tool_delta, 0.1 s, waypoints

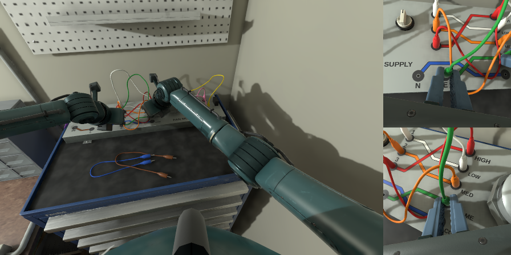R -158 412 523, -45 77 45, 70 0 71, 11. L -269 401 465, 1 76 65, 100 1 -2, 11. Base. Head 0 43. Camera 1426, 0 68 73, 100 0 0

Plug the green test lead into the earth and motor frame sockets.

R498500502500500500490 L494501506500499500489 B500500500 E497499
